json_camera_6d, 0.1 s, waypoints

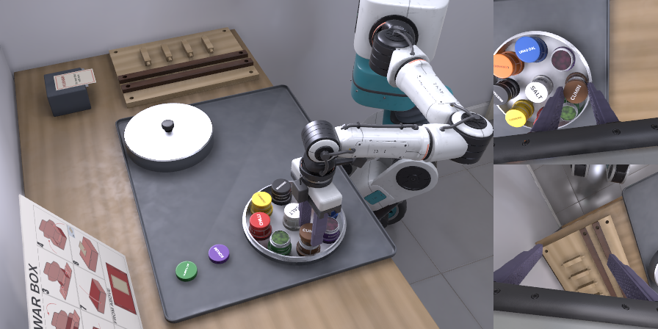R -22 -545 1616, 1 72 69, -25 67 -69, 128. L 138 143 1159, 1 72 70, 38 64 -67, 46. Base. Camera 983, -1 -72 -69
{"right": {"position": [-0.022, -0.545, 1.616], "rotation": [0.968, 0.166, -0.186, -0.249, 0.675, -0.695], "gripper": 0.128}, "left": {"position": [0.138, 0.143, 1.159], "rotation": [0.924, -0.275, 0.264, 0.381, 0.640, -0.667], "gripper": 0.046}, "base": [0.000, 0.000, 0.000]}

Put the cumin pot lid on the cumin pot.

{"right": {"position": [-0.022, -0.545, 1.616], "rotation": [0.968, 0.165, -0.187, -0.249, 0.674, -0.695], "gripper": 0.128}, "left": {"position": [0.138, 0.145, 1.158], "rotation": [0.925, -0.271, 0.267, 0.380, 0.640, -0.668], "gripper": 0.036}, "base": [0.000, 0.000, 0.000]}
